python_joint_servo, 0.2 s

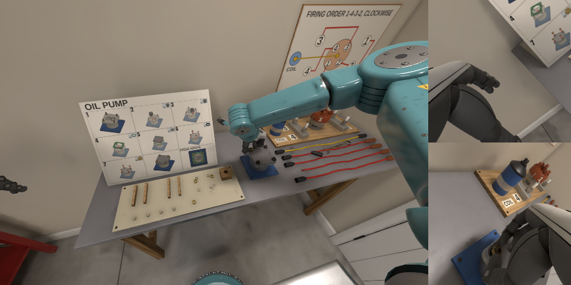R joints 117 33 -125 108 74 -92 145, 505 -259 61, -1 0 -100, 33 -94 -1, 9, tips 18 30 106, 18 64 108, 7 43 74. L joints 50 111 -45 134 76 -46 40, 398 410 151, 0 0 -100, -100 0 0, 96, tips 15 12 123, 21 -106 124, 4 -106 125. Torso joints 255. Base. Head -14 44. Camera 168 -20 483, 69 -18 -70, -25 -97 0
right.servo_j([2.035, 0.579, -2.175, 1.878, 1.290, -1.597, 2.522])
right.gripper.move(0.009)
right.move_thumb(0.018, 0.030, 0.106)
right.move_index(0.018, 0.064, 0.108)
right.move_middle(0.007, 0.043, 0.074)
left.servo_j([0.868, 1.931, -0.781, 2.331, 1.326, -0.804, 0.703])
left.gripper.move(0.096)
left.move_thumb(0.015, 0.012, 0.123)
left.move_index(0.021, -0.106, 0.124)
left.move_middle(0.004, -0.106, 0.125)
torso.move(0.255)
base.move(0.000, 0.000, 0.000)
head.move(-0.249, 0.775)

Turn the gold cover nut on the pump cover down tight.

right.servo_j([2.061, 0.750, -2.186, 2.069, 1.008, -1.435, 2.155])
left.servo_j([0.872, 1.937, -0.775, 2.333, 1.337, -0.807, 0.699])
torso.move(0.252)
